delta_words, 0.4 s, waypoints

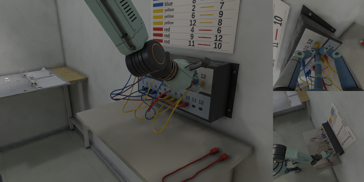R 184 200 619, 66 45 61, -32 89 -32, 5, tips 0 -9 146, 10 5 147, -10 5 147. Base. Camera 414, -1 34 94, 100 3 0

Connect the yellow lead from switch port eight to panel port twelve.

R right 3 up 1 away 2 tipaway 0 close 4t500506500i500500499m500501499 B500500500
